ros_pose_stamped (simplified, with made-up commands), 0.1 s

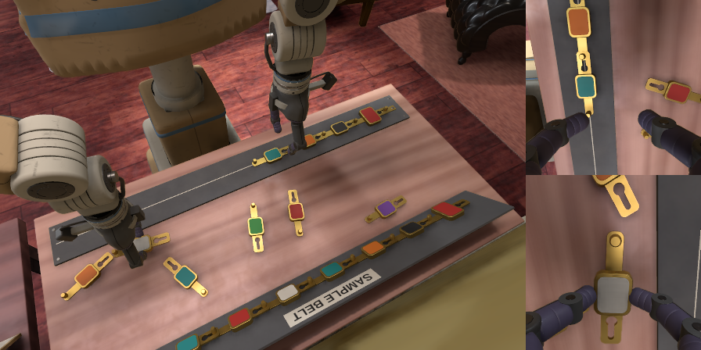R 346 -198 52, 0 -1 -100, -99 13 -1, 27, tips 0 -23 145, 0 21 146. L 297 143 136, 0 0 -100, 100 -1 0, 43, tips 0 30 146, 0 -30 146. Base. Camera 624 -75 644, -45 23 -86, 44 90 1
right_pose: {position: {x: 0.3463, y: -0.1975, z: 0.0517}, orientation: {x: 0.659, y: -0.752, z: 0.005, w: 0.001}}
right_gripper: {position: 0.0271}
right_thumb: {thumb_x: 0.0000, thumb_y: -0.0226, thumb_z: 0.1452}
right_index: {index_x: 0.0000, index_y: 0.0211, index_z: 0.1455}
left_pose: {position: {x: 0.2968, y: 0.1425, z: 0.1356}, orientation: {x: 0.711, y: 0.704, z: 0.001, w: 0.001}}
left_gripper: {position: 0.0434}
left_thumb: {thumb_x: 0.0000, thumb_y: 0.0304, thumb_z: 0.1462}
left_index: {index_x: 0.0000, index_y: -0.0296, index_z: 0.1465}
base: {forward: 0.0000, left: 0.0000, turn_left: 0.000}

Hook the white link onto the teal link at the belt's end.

right_pose: {position: {x: 0.3127, y: -0.1821, z: 0.0470}, orientation: {x: 0.697, y: -0.717, z: 0.000, w: 0.002}}
right_gripper: {position: 0.0124}
right_thumb: {thumb_x: 0.0000, thumb_y: 0.0000, thumb_z: 0.1362}
right_index: {index_x: 0.0000, index_y: -0.0117, index_z: 0.1297}
left_pose: {position: {x: 0.2968, y: 0.1425, z: 0.1355}, orientation: {x: 0.711, y: 0.704, z: 0.001, w: 0.001}}
left_gripper: {position: 0.0432}
left_thumb: {thumb_x: 0.0000, thumb_y: 0.0303, thumb_z: 0.1463}
left_index: {index_x: 0.0000, index_y: -0.0291, index_z: 0.1467}
base: {forward: 0.0000, left: -0.0001, turn_left: 0.000}
